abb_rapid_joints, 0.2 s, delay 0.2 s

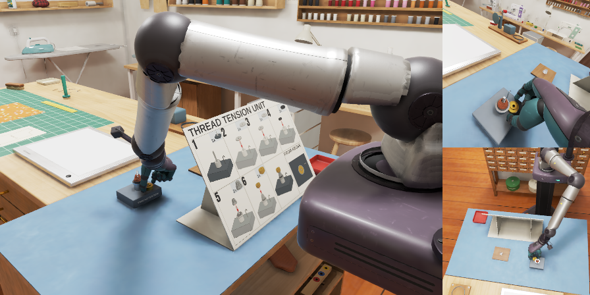R joints -31 79 -39 76 -11 13 117, 703 -21 46, 36 10 -93, 31 -95 2, 22, tips 15 21 125, 15 72 125, 7 43 74, -10 40 66, -21 40 60. Torso joints 854. Base. Camera -49 541 546, 60 -70 -39, -76 -65 -1
MoveAbsJ [-31.0,79.4,-39.3,75.9,-10.9,13.4,117.3], vmax, fine, tool0;
g_MoveTo 21.9;
Set_thumb [15.1,21.0,124.7];
Set_index [14.9,72.4,125.3];
Set_middle [6.6,43.4,74.0];
Set_ring [-10.2,39.9,66.2];
Set_little [-21.2,39.5,59.9];
Set_torso [854.4];
Set_base [0.0,0.0,0.0];

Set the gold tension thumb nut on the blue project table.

MoveAbsJ [-31.2,79.4,-39.4,76.1,-10.8,13.3,117.3], vmax, fine, tool0;
g_MoveTo 18.6;
Set_thumb [15.3,24.5,124.3];
Set_index [14.9,69.4,125.3];
Set_middle [6.6,43.3,74.0];
Set_ring [-9.5,39.9,65.7];
Set_little [-21.0,39.5,59.9];
Set_base [-0.1,0.1,0.0];
